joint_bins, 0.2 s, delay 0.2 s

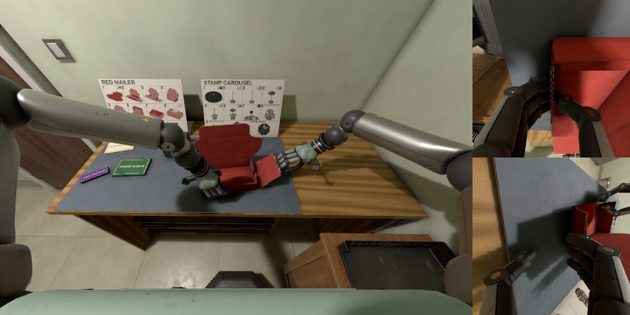R joints 81 52 -93 79 -61 37 26, 564 -212 60, -9 69 -72, -8 71 70, 50, tips 0 -35 145, 23 33 146, 0 33 146, -23 33 147. L joints 109 33 -127 119 -40 2 -6, 462 64 50, 5 -34 -94, 100 5 4, 0, tips 0 10 144, 23 -7 146, 0 -5 147, -23 -4 146. Torso joints 735. Base. Head 0 48. Camera 134 -1 610, 67 0 -75, 0 -100 0

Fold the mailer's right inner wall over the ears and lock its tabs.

134 124 133 142 122 113 145 100 128 128 128 128 128 128 128 128 128 128 128 128 128 128 128 128 128 128 128 0 128 128 128 128 128 128 128 128 128 128 128 128 128 128 128 128 128 128
